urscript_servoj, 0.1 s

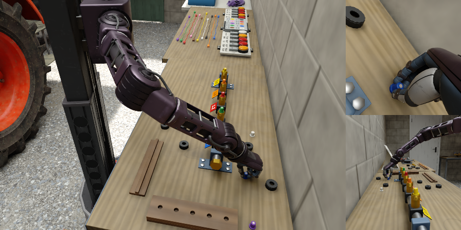R joints 77 78 -111 78 100 -20 -8, 469 -476 858, 0 0 -100, 100 4 0, 6, tips 12 30 105, 20 49 106, 6 47 105, -8 34 53, -18 33 48. Torso joints 699. Base. Camera 189 -998 1495, 7 80 -60, 100 -9 0
servoj([1.3490, 1.3635, -1.9445, 1.3665, 1.7447, -0.3417, -0.1317])
rq_move(237)
set_thumb([0.012, 0.030, 0.105])
set_index([0.020, 0.049, 0.106])
set_middle([0.006, 0.047, 0.105])
set_ring([-0.008, 0.034, 0.053])
set_little([-0.018, 0.033, 0.048])
set_torso([0.699])
set_base([0.000, 0.000, 0.0000])

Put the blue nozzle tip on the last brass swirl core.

rq_move(255)
set_thumb([0.013, 0.036, 0.103])
set_index([0.019, 0.044, 0.105])
set_middle([0.005, 0.046, 0.105])
set_ring([-0.008, 0.034, 0.052])
set_base([0.000, 0.000, -0.0001])
